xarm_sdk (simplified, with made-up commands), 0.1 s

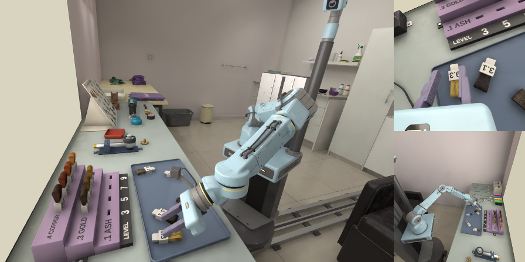R 760 173 836, 70 -42 -57, -51 -86 1, 37. Base. Camera 983 475 1215, -66 -66 -35, -73 68 9
arm.set_servo_cartesian([759.6, 172.5, 835.9, 179.0, -55.2, -29.9])
arm.set_gripper_position(439)
base.move(0.0, 0.0, 0.0)

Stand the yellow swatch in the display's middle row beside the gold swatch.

arm.set_servo_cartesian([759.6, 172.5, 825.9, 179.1, -55.1, -30.1])
